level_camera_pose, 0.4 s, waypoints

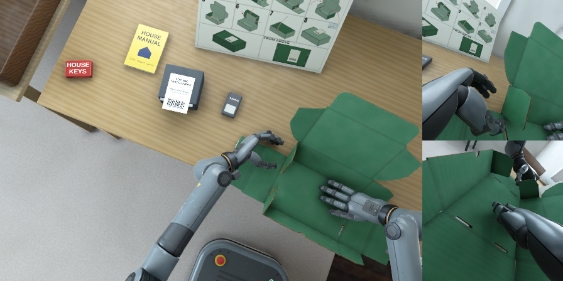R 429 1135 -30, 5 100 1, -87 4 50, 29, tips 58 103 74, 33 142 96, 6 155 99, -22 144 96. L 194 1089 136, 89 41 -20, -22 1 -98, 56, tips 16 -11 123, 27 -83 125, 6 -83 125, -16 -85 121. Base. Camera 1888, 0 99 16, 100 0 0
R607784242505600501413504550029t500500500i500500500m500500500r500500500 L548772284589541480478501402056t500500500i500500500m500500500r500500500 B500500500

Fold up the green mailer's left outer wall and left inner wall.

R609788241512599493414514549014t501500500i500499501m499467526 L546774279589541479478499403055m500499500r500502499
